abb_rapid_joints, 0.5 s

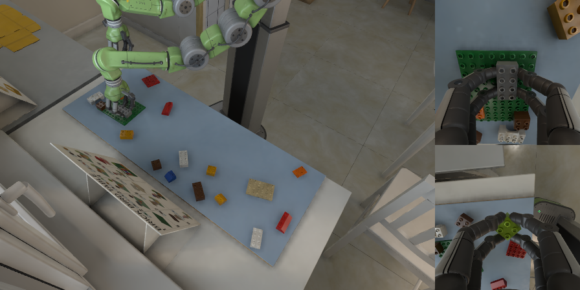R joints 4 -23 77 56 125 142 -76, 468 -226 104, 1 0 -100, -96 -28 -1, 4, tips 19 -9 146, 18 11 145, -18 11 146, -18 -11 146. L joints -19 30 17 52 137 123 -2, 589 22 36, 1 1 -100, 93 37 1, 24, tips 18 19 146, 18 -21 145, -18 -21 145, -18 20 146. Torso joints 660. Base. Camera 748 879 919, -36 -46 -81, -83 56 6
T_ROB_R: MoveAbsJ [4.3,-23.4,77.5,56.2,124.7,142.2,-76.1], vmax, fine, tool0;
T_ROB_R: g_MoveTo 4.0;
T_ROB_R: Set_thumb [19.4,-9.2,145.5];
T_ROB_R: Set_index [18.4,10.8,145.4];
T_ROB_R: Set_middle [-18.4,10.5,145.6];
T_ROB_R: Set_ring [-18.4,-10.7,145.6];
T_ROB_L: MoveAbsJ [-19.3,30.1,17.2,51.9,136.7,122.9,-1.7], vmax, fine, tool0;
T_ROB_L: g_MoveTo 24.3;
T_ROB_L: Set_thumb [17.9,19.1,145.9];
T_ROB_L: Set_index [18.4,-21.2,145.2];
T_ROB_L: Set_middle [-18.4,-20.8,145.1];
T_ROB_L: Set_ring [-18.4,19.7,145.5];
Set_torso [660.2];
Set_base [0.0,0.0,0.0];

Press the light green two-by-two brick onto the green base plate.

T_ROB_R: MoveAbsJ [4.3,-22.7,77.4,55.5,124.6,142.3,-76.2], vmax, fine, tool0;
T_ROB_R: g_MoveTo 0.0;
T_ROB_R: Set_thumb [16.0,9.9,135.5];
T_ROB_R: Set_index [22.4,-18.2,129.4];
T_ROB_R: Set_middle [-14.4,-18.5,128.6];
T_ROB_R: Set_ring [-14.4,20.3,126.6];
T_ROB_L: MoveAbsJ [-19.2,31.0,15.3,50.6,138.3,120.4,-0.3], vmax, fine, tool0;
T_ROB_L: g_MoveTo 9.3;
T_ROB_L: Set_thumb [18.8,-12.6,129.2];
T_ROB_L: Set_index [18.4,22.1,121.2];
T_ROB_L: Set_middle [-18.4,21.5,121.2];
T_ROB_L: Set_ring [-18.4,-22.0,120.7];
Set_torso [658.7];
Set_base [0.2,0.0,0.0];
